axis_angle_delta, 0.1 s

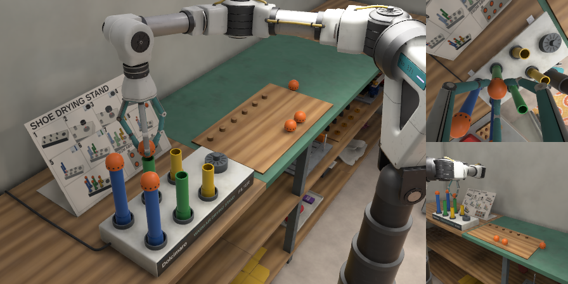R 636 -160 1064, -3 6 -100, -91 41 5, 35, tips 0 -22 199, 20 12 199, -23 14 199. Base. Camera 578 773 1742, -10 -80 -58, -99 12 1

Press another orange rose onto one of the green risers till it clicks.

position: 0.0 0.1 -0.4; rotation: -0.79 -0.61 0.01 0.6; gripper: 2.0; thumb: 0.0 2.2 -0.8; index: -3.2 -1.8 -1.4; middle: 3.1 -1.8 -1.3
base: 0.0 0.0 0.0
